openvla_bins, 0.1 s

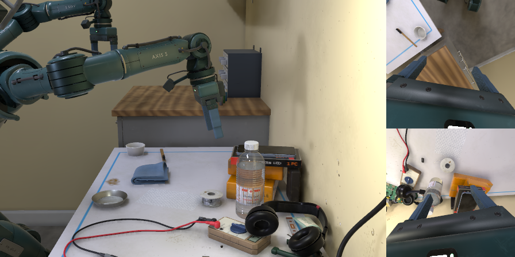R 53 1 1052, 23 95 22, -14 -19 97, 91. L -326 -250 1554, 1 97 25, -71 -17 68, 110. Camera 456, -1 -97 -25

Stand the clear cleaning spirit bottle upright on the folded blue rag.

139 130 115 130 145 128 212 128 128 128 128 128 128 255
